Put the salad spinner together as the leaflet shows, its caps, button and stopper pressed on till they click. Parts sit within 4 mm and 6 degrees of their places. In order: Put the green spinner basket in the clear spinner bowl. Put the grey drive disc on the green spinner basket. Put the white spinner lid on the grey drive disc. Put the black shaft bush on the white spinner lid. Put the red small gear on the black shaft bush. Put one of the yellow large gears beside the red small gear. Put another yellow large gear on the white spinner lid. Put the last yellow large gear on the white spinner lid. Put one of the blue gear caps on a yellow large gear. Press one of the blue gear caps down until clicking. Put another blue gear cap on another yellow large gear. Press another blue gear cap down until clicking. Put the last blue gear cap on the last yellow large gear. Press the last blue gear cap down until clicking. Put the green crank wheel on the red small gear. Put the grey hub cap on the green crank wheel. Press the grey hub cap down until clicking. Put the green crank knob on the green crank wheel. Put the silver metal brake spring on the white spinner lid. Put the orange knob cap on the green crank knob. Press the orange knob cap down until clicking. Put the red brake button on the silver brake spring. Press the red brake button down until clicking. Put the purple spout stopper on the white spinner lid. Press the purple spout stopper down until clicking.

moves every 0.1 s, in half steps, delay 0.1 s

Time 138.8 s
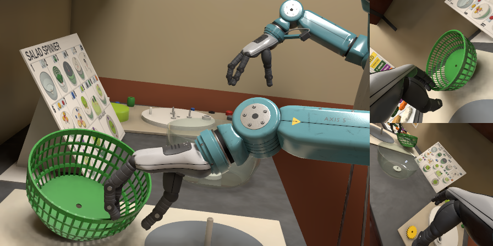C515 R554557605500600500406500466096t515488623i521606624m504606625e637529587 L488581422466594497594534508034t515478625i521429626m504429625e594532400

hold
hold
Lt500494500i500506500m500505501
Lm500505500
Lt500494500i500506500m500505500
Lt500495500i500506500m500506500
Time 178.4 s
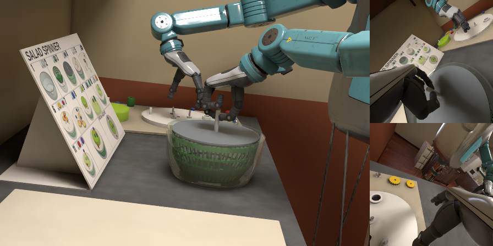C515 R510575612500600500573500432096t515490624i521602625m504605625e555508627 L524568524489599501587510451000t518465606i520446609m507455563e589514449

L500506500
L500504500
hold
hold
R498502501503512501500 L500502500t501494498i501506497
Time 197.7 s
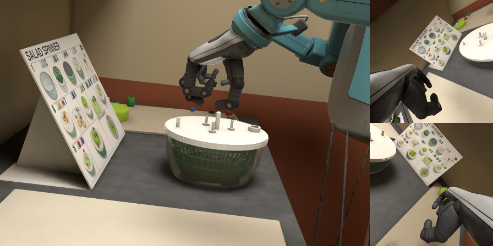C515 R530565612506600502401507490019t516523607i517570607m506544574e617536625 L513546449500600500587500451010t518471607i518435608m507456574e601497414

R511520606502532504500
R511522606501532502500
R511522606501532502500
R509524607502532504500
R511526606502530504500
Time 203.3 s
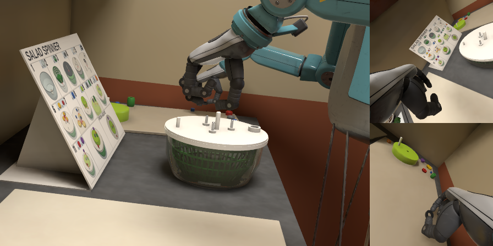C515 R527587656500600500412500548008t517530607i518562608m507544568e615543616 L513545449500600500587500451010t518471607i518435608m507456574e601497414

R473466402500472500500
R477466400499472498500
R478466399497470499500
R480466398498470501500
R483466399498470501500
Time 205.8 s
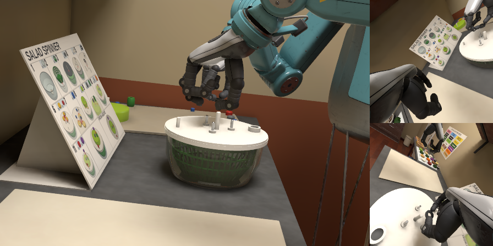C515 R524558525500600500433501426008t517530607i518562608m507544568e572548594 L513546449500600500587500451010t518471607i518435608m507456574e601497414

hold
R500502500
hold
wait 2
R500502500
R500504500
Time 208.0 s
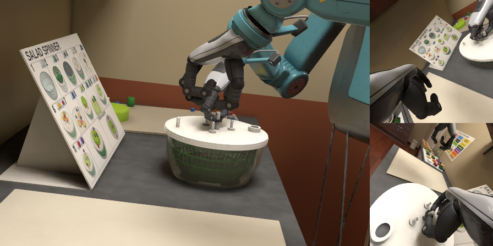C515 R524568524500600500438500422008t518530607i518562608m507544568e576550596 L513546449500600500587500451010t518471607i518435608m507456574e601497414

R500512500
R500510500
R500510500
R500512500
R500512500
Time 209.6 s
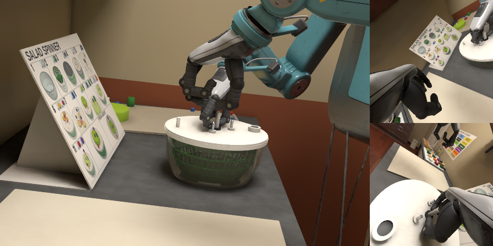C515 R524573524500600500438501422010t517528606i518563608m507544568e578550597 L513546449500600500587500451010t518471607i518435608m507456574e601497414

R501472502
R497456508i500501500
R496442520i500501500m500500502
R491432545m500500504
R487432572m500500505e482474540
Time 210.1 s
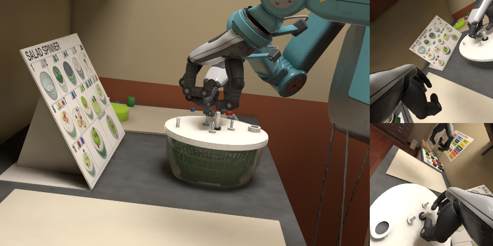C515 R524564526500600500438500422015t517525606i517567608m507544568e574549598 L513546449500600500587500451010t518471607i518435608m507456574e601497414

R483442591t500501500e496472555
R481460601m500500502e512472563
R482490603m500500501e532476564
R483520596e547486555
R488544564m500500501
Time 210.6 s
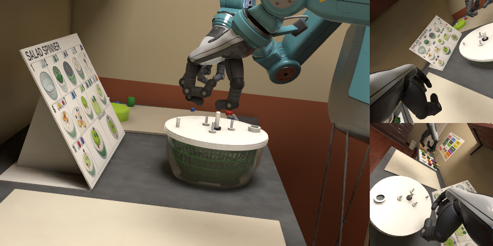C515 R520552549500600500438500422015t517526606i518568608m506543573e575542612 L513545449500600500587500451010t518471607i518435608m507456574e601497414

R494550532
R498534510
R500514500
hold
R500500500
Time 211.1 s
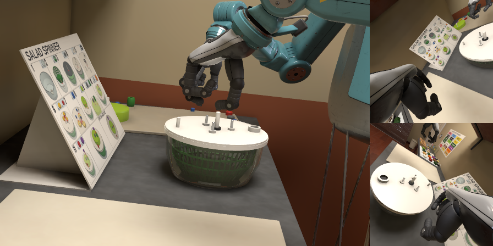C515 R518560558500600500438500422015t517526606i518568608m506543574e583542616 L513546449500600500587500451010t518471607i518435608m507456574e601497414

hold
B498497505
B492489518
B485477536
B479467551
B475461559
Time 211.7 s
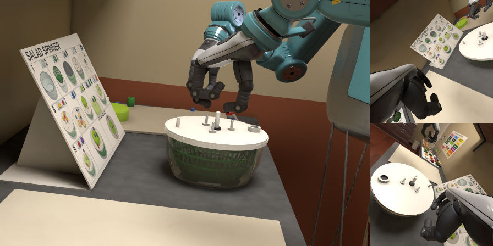C515 R517560556501600501442501418015t517526606i518568608m506543574e579542619 L518546447500600500590500456010t518471607i518435608m507456574e608497418

B475461559
B479467551
B485476537
B492488519
hold
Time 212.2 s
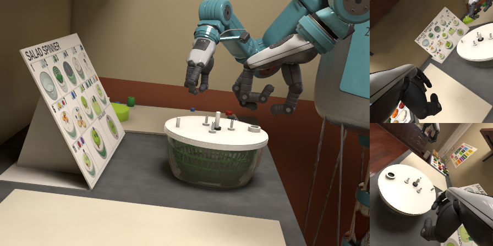C515 R514560556500600500459500409015t517526606i518568608m506543574e563542628 L536545449499600500597500475010t518471607i518435608m507456574e630497437

hold
hold
hold
hold
hold
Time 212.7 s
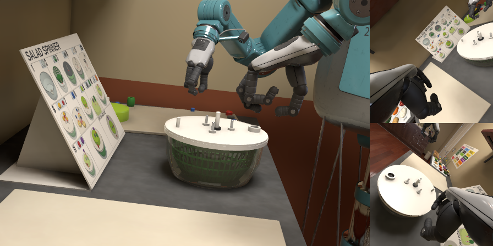C515 R514560555500600500460501408015t517526606i518568608m506543574e562542628 L537546448500600500597500476010t518471607i518435608m507456574e631497437

hold
R492502515500512500500t499496500i499504500
R482504536500524500500t499494500i499506500
R471506559500530500500
R463506574500532500500
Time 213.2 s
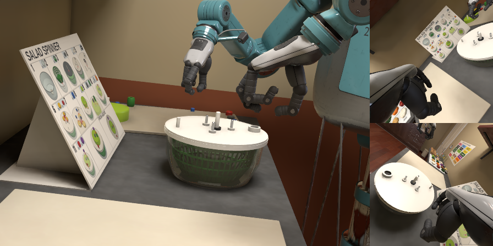C515 R512561558501600500453501412019t517523606i517571608m506543574e564542629 L537546448500600500597500475010t518471607i518435608m507456574e631497437

R457508584500534500500
R455510589500534500500
R455510589501536502500
R455510589501536502500e521502507
R455510589503538501500e517504503
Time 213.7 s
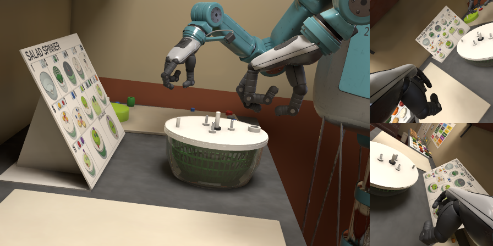C515 R502563579501600499428500430023t516520606i516574608m506543574e572541635 L537546449500600500597500476010t518471607i518435608m507456574e631497438

R455510589502538499500
R455510589500538500500
R455512589501538502500
R455514589503538501500
R454514588503538501500
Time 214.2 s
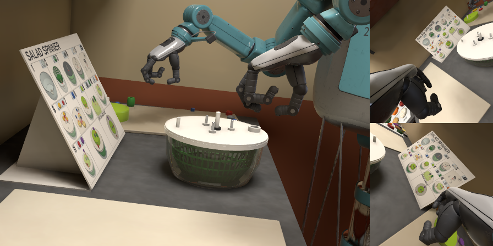C515 R490566603501600499409500458023t516520606i516574608m506543574e575541636 L537545449500600500597500476010t518471607i518435608m507456574e631497437

R454514588501538502500
R455516589501538502500
R455516589501538502500
R454518588500538500500
R456522587500538500500
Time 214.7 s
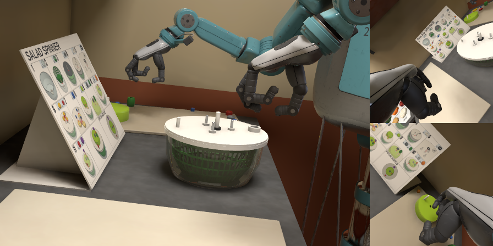C515 R478570626500600500400500491023t516520606i516574608m506543574e571540636 L537545449500600500597500476010t518471607i518435608m507456574e631497437

R456524587503538501500
R455530585503536501500
R458534581503534501500
R462542572501534502500
R469546558501534502500
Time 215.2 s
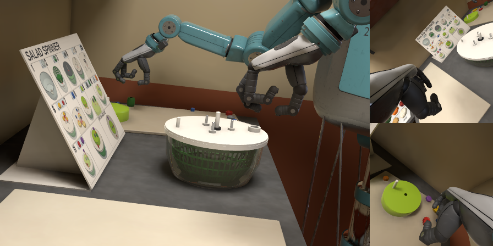C515 R467577649501600499403501524023t516520606i516574608m506543574e561537634 L537546449500600500597500476010t518471607i518435608m507456574e631497437

R480544537503532501500
R489536519503528501500
R496522504501516502500
R498508501
hold
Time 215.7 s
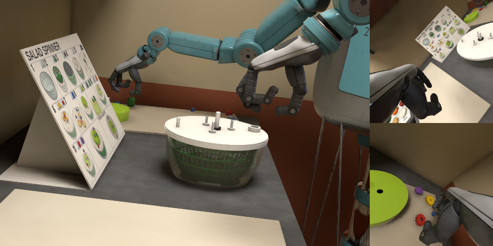C515 R462587658500600500412500547023t516520606i516574608m506543574e554536630 L537546449500600500597500476010t518471607i518435608m507456574e631497437

R500500500502500499500
hold
hold
R500522500
R501544502
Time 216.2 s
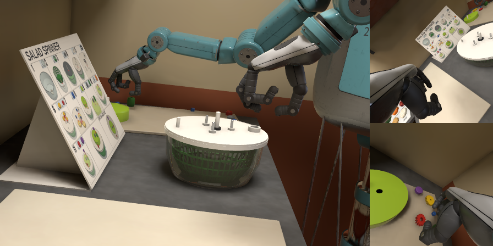C515 R462587658500600500412500548023t516520606i516574608m506543574e554536630 L537546449500600500597500476010t518471607i518435608m507456574e631497438

R500552500
R498546501498502501500
R500534500
R500524500
R500512500
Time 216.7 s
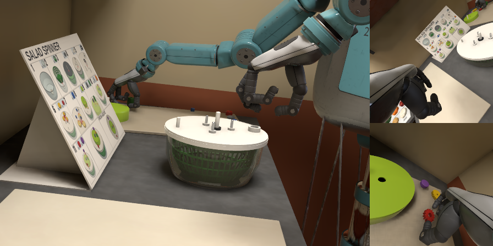C515 R462597658500600499412500548023t516520606i516574608m506543574e552536627 L537546449500600500597500476010t518471607i518435608m507456574e631497438

hold
hold
Rt500503500i500497500
Rt501505500i501495500
Ri501495500
Ri501495500
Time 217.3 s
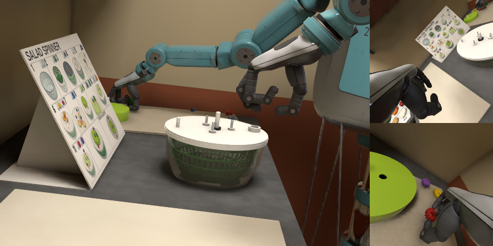C515 R462599658500600500412500548018t517523606i517570608m506543574e552536627 L537546449500600500597500476010t518471607i518435608m507456574e631497438

Rt500502500i500495500
Ri500495500
Rt500502500i500495500
Rt500499499i500499499
Rt500502498i500498498m500500498
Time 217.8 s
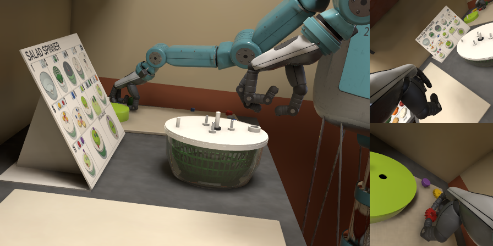C515 R462599658500600500412500548013t517526607i517564608m507543574e552536627 L537546449500600500597500476010t518471607i518435608m507456574e631497438

Rt500504498i501496497m500500497
Rm500500497
Rt501505499i501494498m500500497
Rm500500497
Rt500503499i501494498m500500497
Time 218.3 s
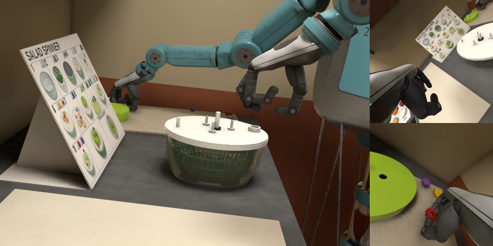C515 R462599658500600500412500548012t518528606i518565608m507544570e552536627 L537546449500600500597500476010t518471607i518435608m507456574e631497438

Rt499501500i500496499m500500497
Rt499500500m500500497
Rm500501498
hold
R500496500
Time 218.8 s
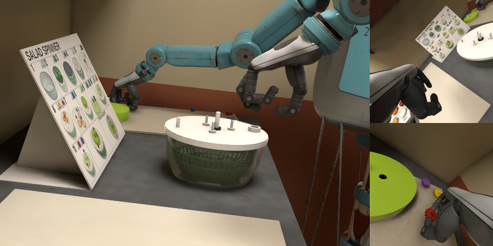C515 R462599658500600500412500548012t518527607i517564608m507544566e552536627 L537546449500600500597500476010t518471607i518435608m507456574e631497438

R500486500
R504472494
R506462486
R513458469500494500500
R522454451500482500500
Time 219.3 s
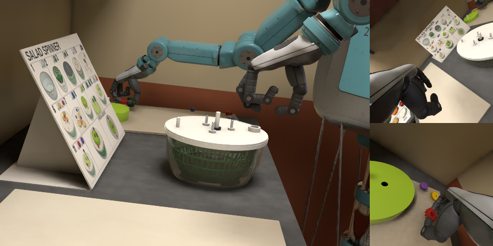C515 R463593656500600500412500548013t518527607i517564608m507544566e554537628 L537546449500600500597500476010t518471607i518435608m507456574e631497438

R529454438500472500500m500500501
R532460430500468500500t500502498i501496498
R535464427499466498500t500503498i501495498m500500499
R534466425499464498500m500500497
R534470425499464498500t499503499i501494498
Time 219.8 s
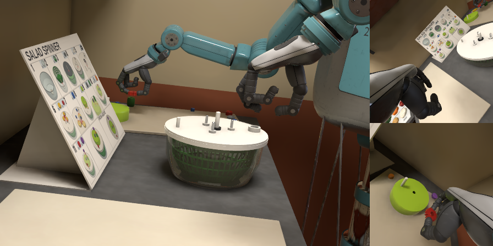C515 R471582639500600500403500524012t518528606i518564608m507545566e566542630 L537546449500600500597500476010t518471607i518435608m507456574e631497438

R534472425499464498500t499504498i501493497
R536472424499462498500m500500499
R535472422497462499500
R533474423498462501500
R534476425500462500500
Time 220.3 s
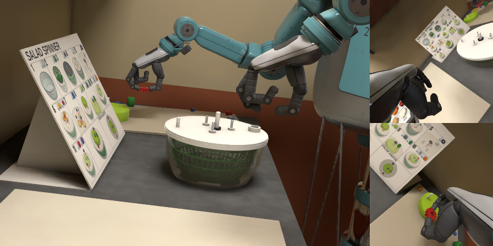C515 R480575620500600500400500492012t518528606i517565608m507545563e573543633 L537546449500600500597500476010t518471607i518435608m507456574e631497438

R534474425499460498500
R536476424499460498500
R535476422497460499500
R535478422497460499500
R534476425500460500500
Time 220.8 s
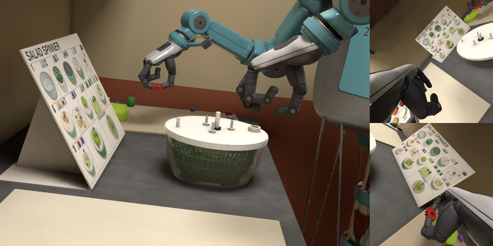C515 R489568600500600500410500457012t518528606i517565608m507544563e574542635 L537546449500600500597500476010t518471607i518435608m507456574e631497438

R536478424500460500500
R536478424499460498500
R535480422499460498500t499503499i501494497m500501499
R533478423499460498500t499502499
R535480422497460499500t499501499i501495497
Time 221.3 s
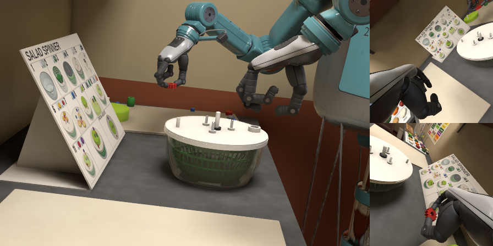C515 R499563580500600501431501428012t517528607i517565608m507545563e570540636 L537546449500600500597500476010t518471607i518435608m507456574e631497438

R536480424498460501500m500499501
R536482424500462500500t499500499i501496498m500499502e462496479
R535482422500462500500m500499503
R535484422499460498500
R535486422499462498500m500500502
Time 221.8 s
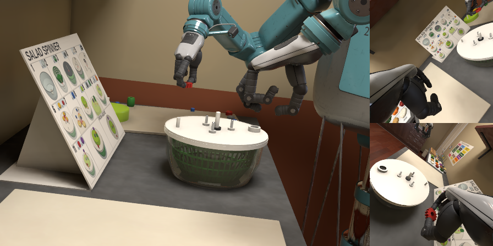C515 R508558559500600501460500408012t517527606i518564608m507544565e560538632 L537545449500600500597500476010t518471607i518435608m507456574e631497438

R537486421497462499500t500502499
R537488421498462501500i500495498m500500499
R537492421500464500500t500503499i501495498e462506443
R537496421499464498500i501494498m500500498e468508436
R537500421499466498500t500501499i501496498e473508433
